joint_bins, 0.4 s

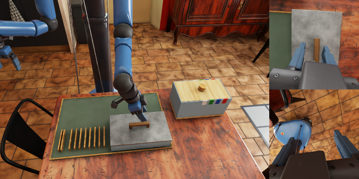R joints 29 -3 116 0 -113 -29, 365 -376 202, 0 0 -100, 0 -100 0, 94. L joints 7 25 65 -24 -89 86, 572 368 146, -4 41 -91, 100 6 -2, 42. Torso joints 817. Base. Camera 1110 353 843, -71 -4 -70, -8 100 2

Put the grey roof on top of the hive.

128 128 128 128 128 128 255 117 147 85 126 137 172 115 128 128 128 128
